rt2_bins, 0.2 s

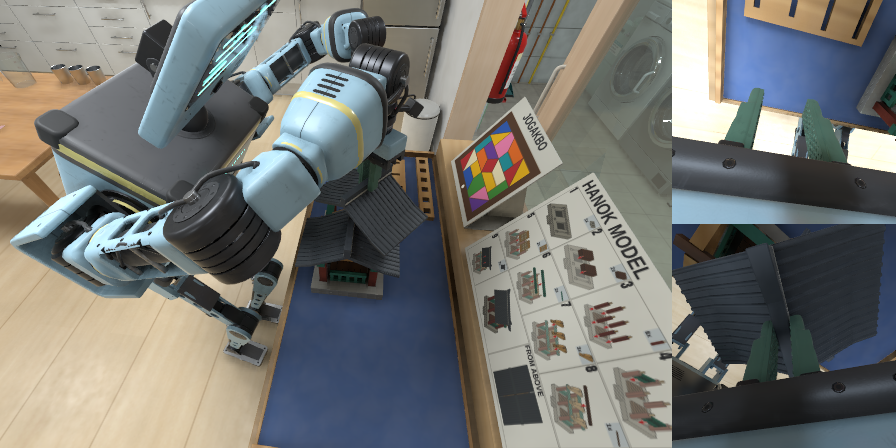R 486 16 1098, 0 0 -100, 86 -51 0, 14. L 402 363 1033, 0 0 -100, 15 -99 0, 39. Base. Camera 549 -438 1506, -18 62 -76, 96 27 -1

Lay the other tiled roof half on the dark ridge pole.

0 121 143 127 128 128 156 255 128 128 128 128 128 128 165 128 128 128
